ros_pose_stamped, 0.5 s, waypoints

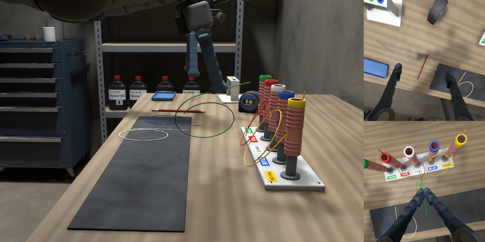R 601 -12 151, 28 -5 -96, -15 -99 0, 0. L 584 385 135, 0 0 -100, 0 -100 0, 124. Camera 483 -712 270, 6 96 -26, 100 -6 0
right_pose: {position: {x: 0.6008, y: -0.0117, z: 0.1507}, orientation: {x: 0.987, y: -0.076, z: 0.143, w: 0.013}}
right_gripper: {position: 0.0000}
left_pose: {position: {x: 0.5837, y: 0.3852, z: 0.1350}, orientation: {x: -1.000, y: 0.000, z: 0.000, w: 0.001}}
left_gripper: {position: 0.1240}

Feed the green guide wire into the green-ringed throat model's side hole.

right_pose: {position: {x: 0.6400, y: 0.1089, z: 0.0951}, orientation: {x: 0.970, y: -0.061, z: 0.235, w: 0.014}}
left_pose: {position: {x: 0.5837, y: 0.3852, z: 0.1350}, orientation: {x: -1.000, y: 0.000, z: 0.000, w: 0.000}}
